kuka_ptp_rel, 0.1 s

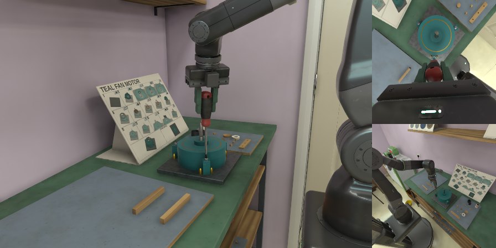R joints -1 13 100 -10 61 56, 452 -93 220, 11 -15 -98, -77 -63 1, 33. Torso joints 454. Base. Camera 187 648 403, 39 -88 -28, -92 -40 -3

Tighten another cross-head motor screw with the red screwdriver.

PTP_REL {A1 -0.18, A2 1.01, A3 -1.14, A4 -0.28, A5 2.46, A6 12.89}
GRIP(23.0)
